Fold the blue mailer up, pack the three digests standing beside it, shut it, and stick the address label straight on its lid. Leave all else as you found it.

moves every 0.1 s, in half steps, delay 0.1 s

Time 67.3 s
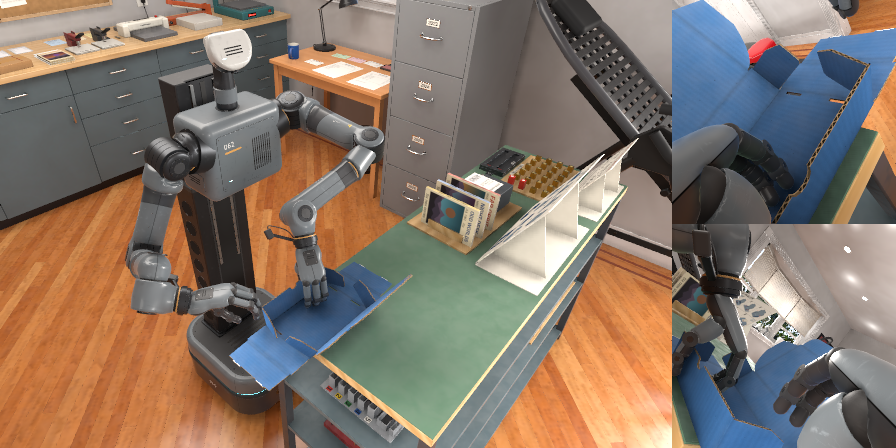C536 R446712446563577511576436513045t517516623i526577625m506577624r485578621e366720511 L485726478498600504463495593041t517482623i526422624m506427624r485429621e529663574

R431566492509482467500
R441580499513482462500
R453588503513484462500
R465594505512486466500e517500482
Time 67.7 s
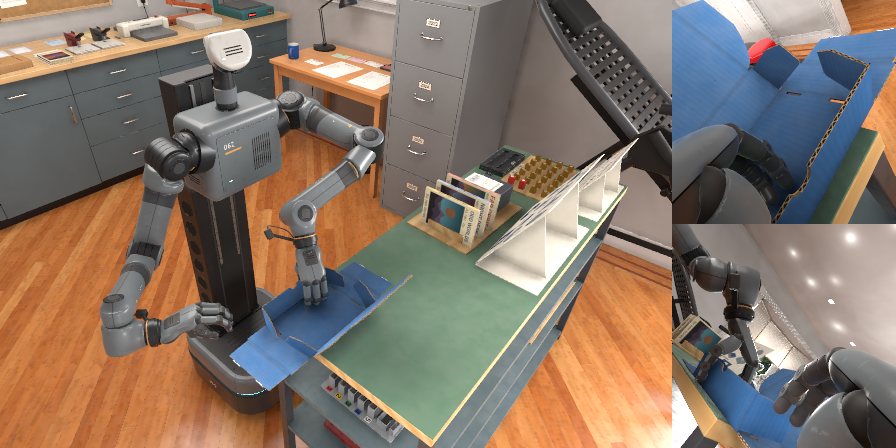C536 R432725446578557525554418517045t517516623i526577625m506577624r485578621e368721512 L485726478498600504463495593041t517482623i526422624m506427624r485429621e529663574

R482600502509486473500e501486460
R497594497508488484500e494476443
R501560496e497482459
R503522497502498501500e498494487
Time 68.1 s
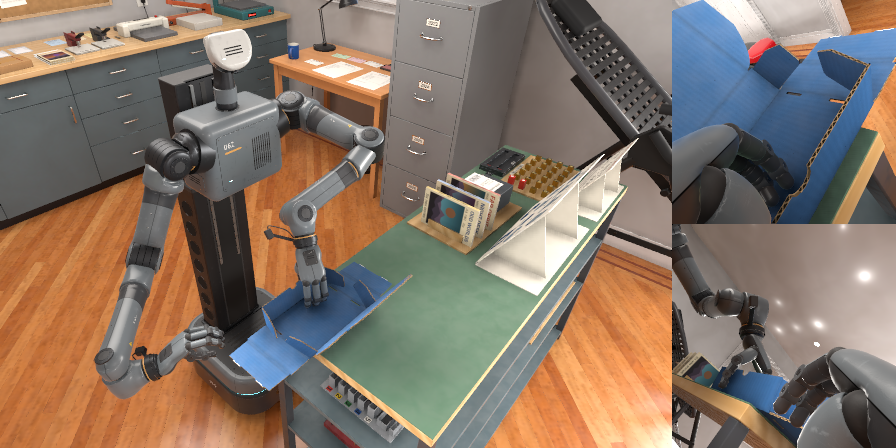C536 R428744447585540535537408515045t517516623i526577625m506577624r485578621e369718503 L485726478498600504463495593041t517482623i526422624m506427624r485429621e529663574

hold
R503502499
hold
hold
